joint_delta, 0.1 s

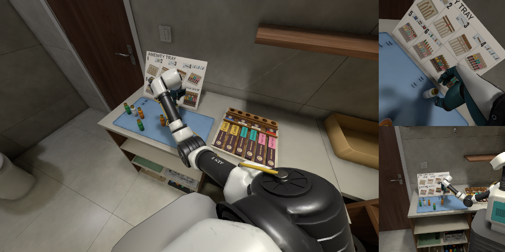R joints 47 1 77 -21 -91 31, 629 -303 111, 0 -1 -100, 79 -62 0, 36, tips 15 21 124, 24 71 125, 6 73 125, -10 40 65, -21 39 59. Torso joints 332. Base. Head -32 47. Camera 83 -45 579, 55 -36 -76, -52 -85 2

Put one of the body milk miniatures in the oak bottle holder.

R495502498504506504496t500502500i500498500m500498500r500500501l500500501 B500500500
